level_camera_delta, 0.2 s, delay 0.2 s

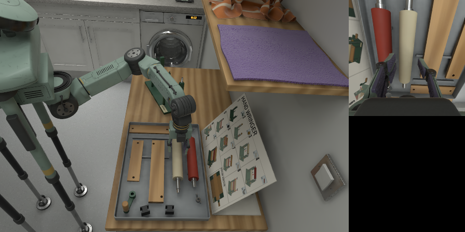R 69 800 600, 0 100 0, -100 0 -7, 53. Base. Camera 890, 5 71 70, 100 -7 0

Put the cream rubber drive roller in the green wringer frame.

R503512485499506499500 B500500500
